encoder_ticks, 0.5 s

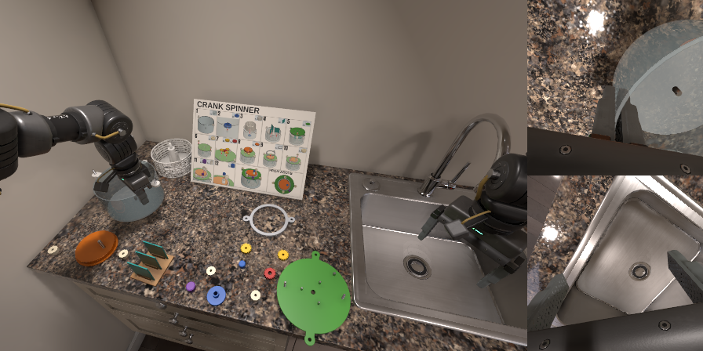R joints 120 47 -127 126 -67 8 -147, 431 -329 213, 0 0 -100, 76 65 0, 110. L joints 91 40 -119 64 -65 13 83, 595 452 77, -1 -1 -100, 55 83 -1, 3. Torso joints 885. Base. Camera 133 12 675, 72 9 -69, 13 -99 0
3417,2583,599,3480,1287,2144,380,110,3086,2505,695,2776,1310,2199,2992,3,885,0,0,2048

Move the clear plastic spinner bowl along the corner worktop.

3415,2584,602,3481,1285,2143,381,110,3068,2429,807,2945,1240,2087,3442,0,885,0,0,2048
